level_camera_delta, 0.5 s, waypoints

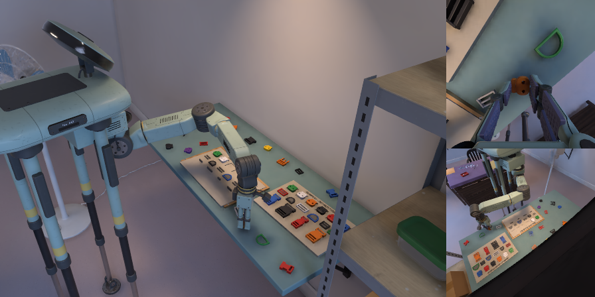R 84 1010 1043, 0 100 0, -25 0 -97, 34. Base. Camera 1042, 0 55 83, 100 0 0

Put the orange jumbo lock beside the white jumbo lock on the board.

R488465588500520500466 B500500500
